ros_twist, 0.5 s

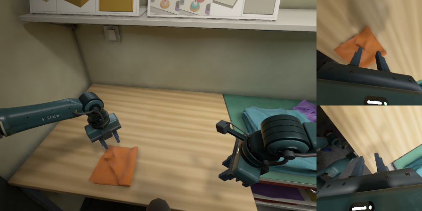R 334 -191 970, 19 17 -97, 86 -50 8, 32. L 494 187 882, 4 -11 -99, 54 -84 11, 39. Base. Head 0 40. Camera 114 0 1394, 77 0 -64, 0 -100 0

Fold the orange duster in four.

right_twist: {linear: {x: 0.000, y: 0.000, z: 0.000}, angular: {x: 0.00, y: 0.00, z: 0.00}}
right_gripper: {position: 0.032}
left_twist: {linear: {x: -0.033, y: -0.029, z: -0.029}, angular: {x: 0.08, y: 0.03, z: 0.07}}
left_gripper: {position: 0.034}
cmd_vel: {linear: {x: 0.000, y: 0.000}, angular: {z: 0.000}}
head: {pan: 0.00, tilt: 0.00}
